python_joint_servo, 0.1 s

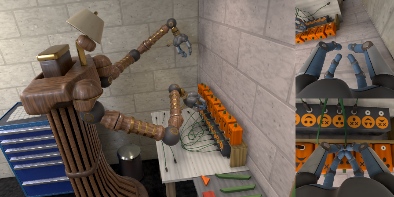R joints 7 61 -74 97 11 -92 24, 803 154 190, 79 4 -62, 40 73 56, 7, tips 0 -17 177, 18 2 178, 2 10 173, -9 -2 173. L joints 63 93 -54 80 85 -100 -43, 772 536 498, 42 -11 -90, -45 84 -31, 34, tips 0 27 179, 27 0 178, 0 -27 179, -27 0 179. Torso joints 309. Base. Camera 364 -1204 986, 2 90 -44, 99 -7 -10
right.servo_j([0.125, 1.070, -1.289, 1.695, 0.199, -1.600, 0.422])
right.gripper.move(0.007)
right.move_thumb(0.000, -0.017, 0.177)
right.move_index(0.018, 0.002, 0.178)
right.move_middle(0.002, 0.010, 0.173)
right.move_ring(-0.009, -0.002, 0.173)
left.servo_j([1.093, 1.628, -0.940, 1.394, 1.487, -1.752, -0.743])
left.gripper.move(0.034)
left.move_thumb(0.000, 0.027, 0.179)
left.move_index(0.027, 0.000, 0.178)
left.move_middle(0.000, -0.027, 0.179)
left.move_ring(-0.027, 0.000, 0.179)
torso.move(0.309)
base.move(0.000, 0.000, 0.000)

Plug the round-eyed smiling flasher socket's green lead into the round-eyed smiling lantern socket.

right.servo_j([0.125, 1.072, -1.286, 1.679, 0.200, -1.584, 0.416])
right.gripper.move(0.000)
right.move_thumb(-0.001, -0.008, 0.173)
right.move_index(0.008, -0.006, 0.173)
right.move_middle(0.000, 0.007, 0.172)
right.move_ring(-0.007, 0.000, 0.171)
left.servo_j([1.092, 1.628, -0.941, 1.392, 1.487, -1.752, -0.744])
left.move_thumb(0.000, 0.026, 0.178)
left.move_index(0.027, 0.000, 0.179)
